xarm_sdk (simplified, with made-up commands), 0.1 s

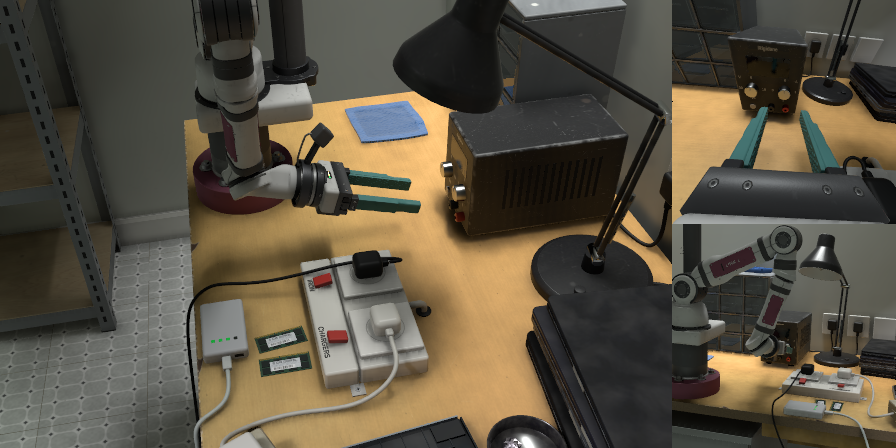R 203 234 84, 0 96 -29, 100 0 -1, 47. Camera 1109 -11 774, -78 12 -62, 18 98 -4
arm.set_servo_cartesian([203.2, 234.2, 84.1, -178.5, -73.3, 88.3])
arm.set_gripper_position(498)

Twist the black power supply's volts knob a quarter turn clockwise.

arm.set_servo_cartesian([155.6, 262.2, 77.5, -175.9, -85.8, 86.2])
